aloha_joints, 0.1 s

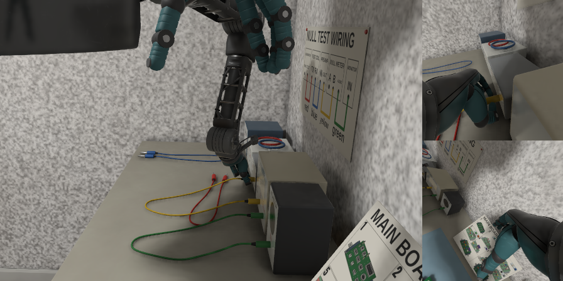R joints 50 40 -37 138 64 -97 18, 390 -96 464, 8 -10 -99, 60 80 -3, 96, tips 15 -12 123, 21 106 124, 4 106 125, -13 107 122. L joints 27 80 -111 108 11 -72 -144, 113 569 25, 35 24 -91, 57 -82 0, 7, tips 15 -31 106, 18 -61 108, 7 -44 63, -10 -43 56. Torso joints 688. Base. Camera 588 -414 495, -51 81 -30, 84 54 2
[0.463, 1.395, -1.935, 1.886, 0.194, -1.249, -2.507, 0.07, 0.015, -0.031, 0.106, 0.018, -0.061, 0.108, 0.007, -0.044, 0.063, -0.010, -0.043, 0.056, 0.869, 0.700, -0.651, 2.408, 1.109, -1.700, 0.306, 1.00, 0.015, -0.012, 0.123, 0.021, 0.106, 0.124, 0.004, 0.106, 0.125, -0.013, 0.107, 0.122, 0.688, 0.000, 0.000, 0.000]

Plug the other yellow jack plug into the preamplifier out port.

[0.464, 1.403, -1.935, 1.897, 0.193, -1.251, -2.509, 0.14, 0.016, -0.024, 0.107, 0.017, -0.069, 0.108, 0.007, -0.044, 0.069, -0.010, -0.042, 0.061, 0.869, 0.700, -0.651, 2.408, 1.109, -1.700, 0.306, 1.00, 0.015, -0.012, 0.123, 0.021, 0.106, 0.124, 0.004, 0.106, 0.125, -0.013, 0.107, 0.122, 0.688, 0.000, 0.000, 0.000]
